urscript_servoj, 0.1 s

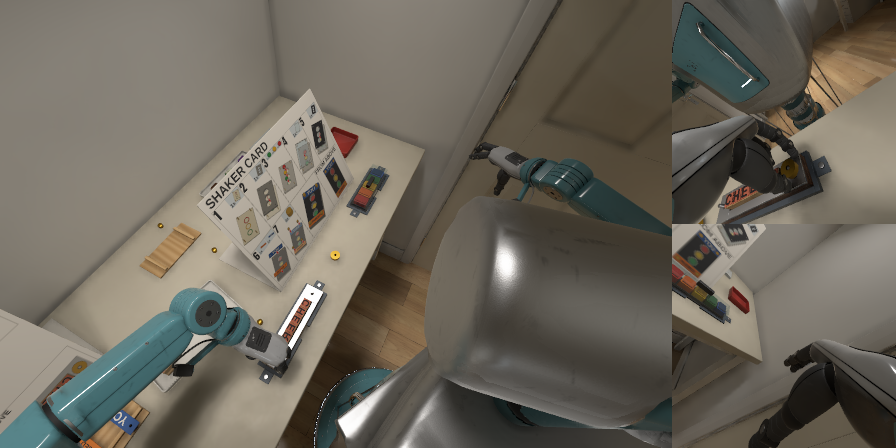R joints -48 56 55 130 40 -47 24, 398 -522 931, 29 -25 -92, 95 -7 32, 96, tips 15 -12 123, 21 106 124, 4 106 125. L joints 91 55 -104 120 113 -65 -82, 313 173 843, 0 0 -100, 73 68 0, 6, tips 0 -32 125, 30 -62 126, 7 -44 70. Torso joints 257. Base. Camera 167 147 1528, 43 -33 -84, -55 -83 4
servoj([-0.8408, 0.9758, 0.9646, 2.2686, 0.7033, -0.8133, 0.4130]) # right
rq_move(0) # right
set_thumb([0.015, -0.012, 0.123]) # right
set_index([0.021, 0.106, 0.124]) # right
set_middle([0.004, 0.106, 0.125]) # right
servoj([1.5851, 0.9517, -1.8069, 2.0970, 1.9668, -1.1407, -1.4337]) # left
rq_move(240) # left
set_thumb([0.000, -0.032, 0.125]) # left
set_index([0.030, -0.062, 0.126]) # left
set_middle([0.007, -0.044, 0.070]) # left
set_torso([0.257])
set_base([0.000, 0.000, 0.0000])

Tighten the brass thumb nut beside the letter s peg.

rq_move(214) # left
set_thumb([0.015, -0.025, 0.125]) # left
set_index([0.015, -0.069, 0.126]) # left
